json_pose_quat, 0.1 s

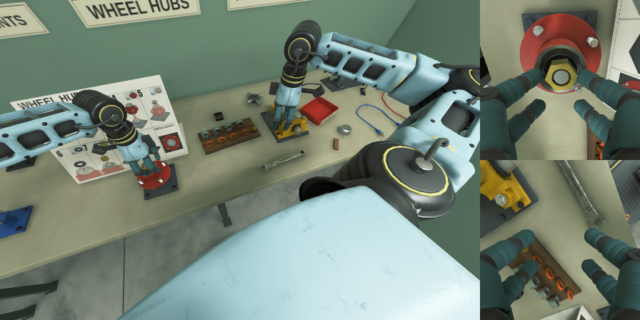R 361 -379 187, 0 0 -100, -71 71 0, 48, tips 18 -33 131, 19 32 131, -19 32 131, -19 -32 131. L 488 47 123, 0 0 -100, 95 -31 0, 32, tips 18 24 131, 19 -24 131, -19 -24 131, -19 24 131. Base. Head -35 58. Camera 110 -41 570, 43 -30 -85, -57 -82 0
{"right": {"position": [0.361, -0.379, 0.187], "rotation": [0.000, -0.383, 0.924, 0.000], "gripper": 0.048, "thumb": [0.018, -0.033, 0.131], "index": [0.019, 0.032, 0.131], "middle": [-0.019, 0.032, 0.131], "ring": [-0.019, -0.032, 0.131]}, "left": {"position": [0.488, 0.047, 0.123], "rotation": [0.000, 0.808, 0.589, -0.001], "gripper": 0.032, "thumb": [0.018, 0.024, 0.131], "index": [0.019, -0.024, 0.131], "middle": [-0.019, -0.024, 0.131], "ring": [-0.019, 0.024, 0.131]}, "base": [0.000, 0.000, 0.000], "head": [-0.603, 1.013]}

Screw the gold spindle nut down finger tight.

{"right": {"position": [0.362, -0.379, 0.187], "index": [0.019, 0.033, 0.131]}, "left": {"position": [0.501, 0.047, 0.123], "rotation": [0.000, 0.565, 0.825, 0.000], "gripper": 0.031, "ring": [-0.019, 0.023, 0.131]}, "head": [-0.602, 1.013]}
